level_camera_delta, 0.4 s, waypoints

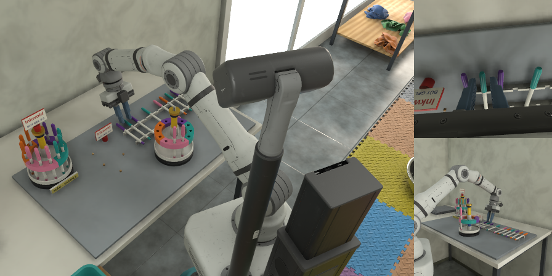R -236 989 1079, 24 95 -20, 65 0 76, 22. Base. Camera 1033, 4 70 71, 100 -6 0

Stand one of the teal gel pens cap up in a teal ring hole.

R500512500500500500500 B500500500
